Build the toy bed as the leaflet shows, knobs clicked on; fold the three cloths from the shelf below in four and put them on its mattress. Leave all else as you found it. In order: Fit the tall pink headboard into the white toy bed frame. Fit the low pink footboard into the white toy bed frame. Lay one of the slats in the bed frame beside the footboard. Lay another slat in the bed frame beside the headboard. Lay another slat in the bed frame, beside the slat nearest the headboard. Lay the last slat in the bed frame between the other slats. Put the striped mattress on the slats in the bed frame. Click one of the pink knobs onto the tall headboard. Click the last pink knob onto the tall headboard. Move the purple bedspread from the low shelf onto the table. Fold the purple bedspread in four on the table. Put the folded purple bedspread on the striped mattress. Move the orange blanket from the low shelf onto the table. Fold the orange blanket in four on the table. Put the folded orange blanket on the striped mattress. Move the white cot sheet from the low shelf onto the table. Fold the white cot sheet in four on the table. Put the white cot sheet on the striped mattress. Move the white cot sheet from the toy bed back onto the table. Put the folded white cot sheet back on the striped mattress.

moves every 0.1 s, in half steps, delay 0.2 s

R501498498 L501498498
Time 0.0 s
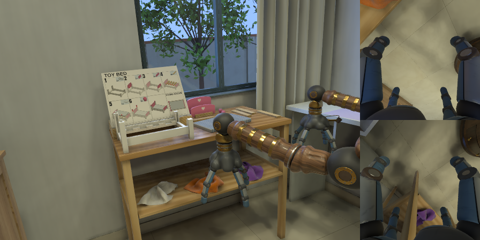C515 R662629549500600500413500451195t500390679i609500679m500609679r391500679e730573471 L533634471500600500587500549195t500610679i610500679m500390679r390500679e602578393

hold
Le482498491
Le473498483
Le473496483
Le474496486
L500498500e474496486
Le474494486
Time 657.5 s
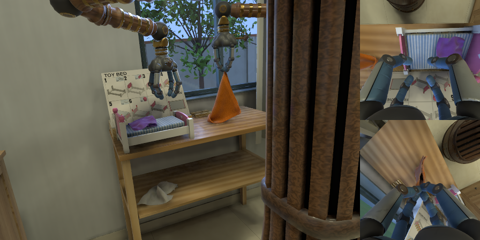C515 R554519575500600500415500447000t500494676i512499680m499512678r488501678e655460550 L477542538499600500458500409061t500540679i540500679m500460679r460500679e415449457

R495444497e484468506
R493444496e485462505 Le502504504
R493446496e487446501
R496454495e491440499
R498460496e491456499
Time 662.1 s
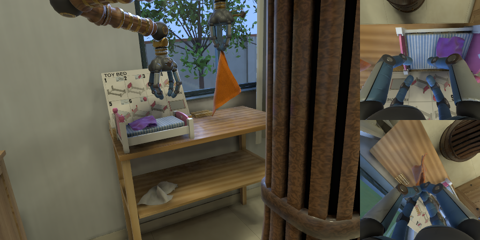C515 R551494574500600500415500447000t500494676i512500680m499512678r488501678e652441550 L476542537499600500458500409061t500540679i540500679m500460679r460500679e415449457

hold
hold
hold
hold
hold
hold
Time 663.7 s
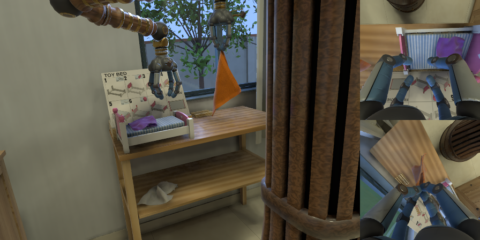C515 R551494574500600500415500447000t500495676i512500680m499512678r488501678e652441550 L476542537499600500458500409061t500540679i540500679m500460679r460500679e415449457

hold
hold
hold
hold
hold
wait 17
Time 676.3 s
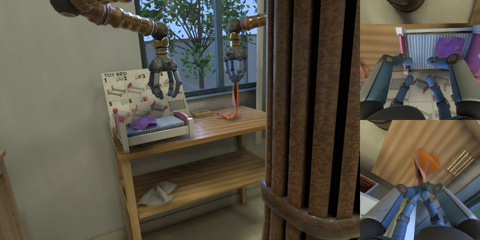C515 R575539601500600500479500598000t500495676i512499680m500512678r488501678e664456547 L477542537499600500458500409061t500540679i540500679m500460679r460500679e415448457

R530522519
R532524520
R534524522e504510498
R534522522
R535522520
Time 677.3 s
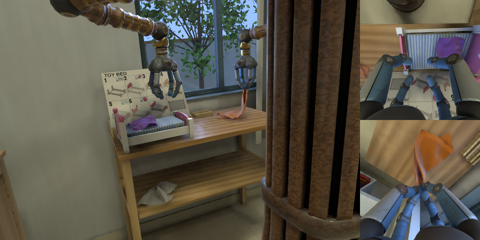C515 R593553613500600499479501598000t500495676i512499680m500512678r488501678e669464544 L477542537499600500458500409061t500540679i540500679m500460679r460500679e415449457

R529532514e496514500
R528532516
R526532514
R526532514
R526534514
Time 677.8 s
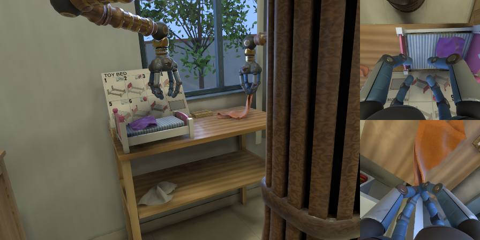C515 R601562619500600499479501598000t500495676i512499680m500512678r488501678e670468543 L477542537499600500458500409061t500540679i540500679m500460679r460500679e415449457

R523528512
R518522509
R513516506
R510512504
hold
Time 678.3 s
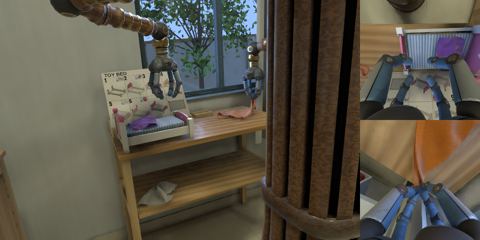C515 R607571623500600499479501598000t500495676i512499680m500512678r488501678e669474542 L477542538499600500458500409061t500540679i540500679m500460679r460500679e415449457

hold
hold
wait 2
R498496499
hold
hold
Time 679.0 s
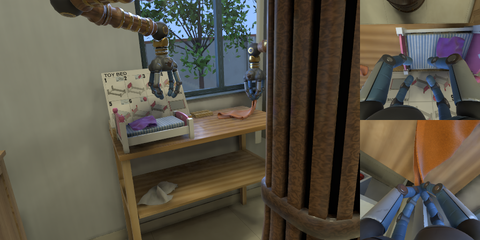C515 R608572623500600500479500598000t500495676i512499680m500512678r488501678e669475542 L477542538499600500458500409061t500540679i540500679m500460679r460500679e415449457

hold
hold
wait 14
L510500504501498498500t500501500i501500500m500499500r499500500
L520502513
L531502522502496497500
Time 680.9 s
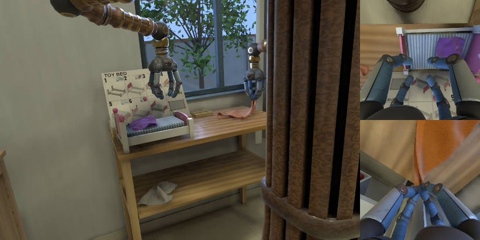C515 R608572623500600500479500598000t500495676i512499680m500512678r488501678e669475542 L477542538499600500458500409061t500540679i540500679m500460679r460500679e415449457

L541502529503494495500
L553506536505494496500e532514547
L561508542505492496500e538516553
L565506544504492493500e540518552
Re490500505 L566506545504492493500
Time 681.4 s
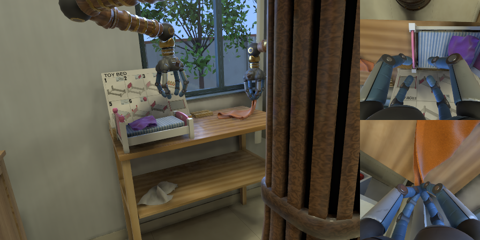C515 R608572623500600500479500598000t500495676i512499680m500512678r488501678e669475542 L487543545503600502462503408062t500541679i541500679m500459679r459500679e420452464

L565504546506492494500
L564508545507492493500
L565508544507492493500
L564506545506492494500e545520541
L564508545506492494500e550516544
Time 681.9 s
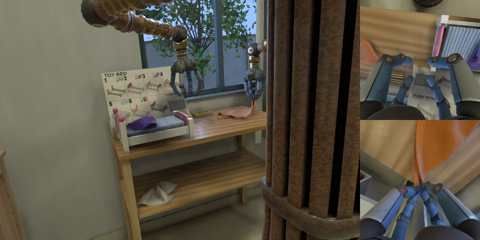C515 R608572623500600500479500598000t500495676i512499680m500512678r488501678e669474542 L505546558508600506470508405062t500541679i541500679m500459679r459500679e431457477

L564512545507490493500e547524537
L558518547507492493500e548528536
L553522548506494494500e553526536
L551532547504492493500e553536532
L551534550504492493500e558536532
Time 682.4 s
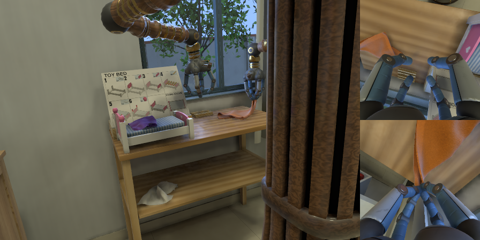C515 R608572624500600500479500598000t500495676i512499680m500512678r488501678e669474542 L523549572513599511478514403062t500541679i541500679m500459679r459500679e444461488

L547536549506494494500e559538531
L547538549506494494500e559538526
L546536551507494493500e562538525
L549538550507494493500e566538523
L547538549506492494500e572534525
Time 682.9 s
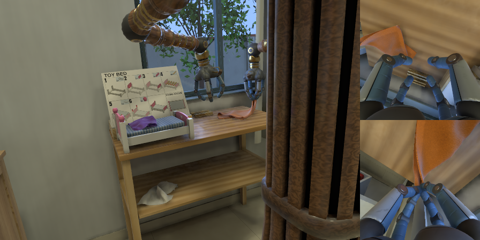C515 R608572623500600500479500598000t500495676i512499680m500512678r488501678e669474542 L537559587518597514485517403062t500541679i541500679m500459679r459500679e460470497

L546536551506492494500e576532522
L546536551506494494500e581536518
L545536548506494494500e586532517
L541532543506494494500
L532524535506494494500
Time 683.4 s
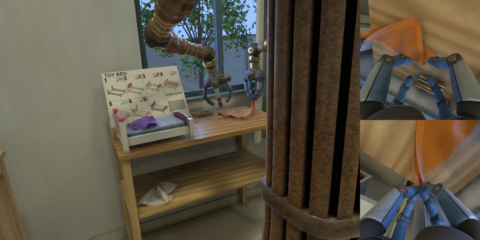C515 R608572623500600500479500598000t500495676i512499680m500512678r488501678e669474542 L550568600522596518492520402062t500541679i541500679m500459679r459500679e479479503

L523518524
L515512517504498498500
L507504507
hold
hold
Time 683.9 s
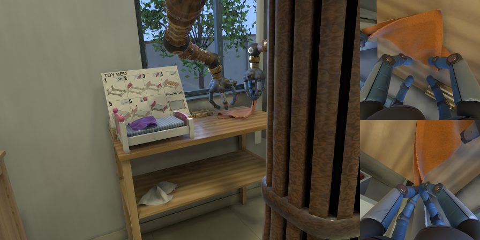C515 R608572623500600500479500598000t500495676i512499680m500512678r488501678e669474542 L560576611526594522497523403062t500541679i541500679m500459679r459500679e496484505

hold
hold
hold
hold
hold
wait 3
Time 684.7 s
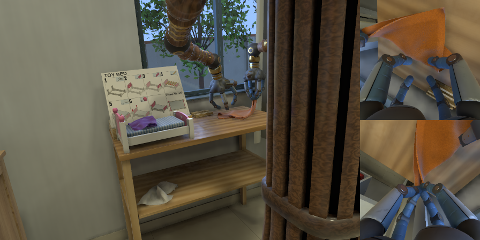C515 R608572623500600500479500598000t500495676i512499680m500512678r488501678e669474542 L560577612526594522497524403062t500541679i541500679m500459679r459500679e496484505

hold
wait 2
L499502494
L498508496
L495514497
L495520497
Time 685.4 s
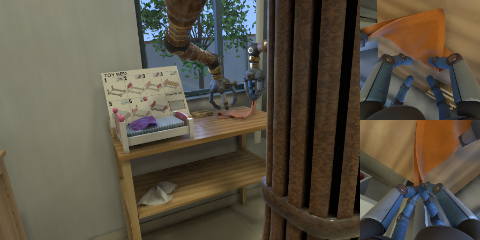C515 R608572623500600500479500598000t500495676i512499680m500512678r488501678e669474542 L560577612526594522497524403062t500541679i541500679m500459679r459500679e496484505

L495522497
L498520496
L495516497
L496512495
L498504496
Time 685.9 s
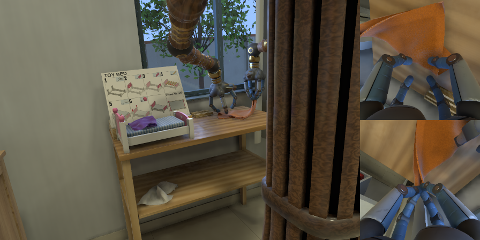C515 R608572623500600500479500598000t500495676i512499680m500512678r488501678e669474542 L560583612526594522497524403062t500541679i541500679m500459679r459500679e499488504

hold
hold
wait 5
L499500497
hold
L500500496
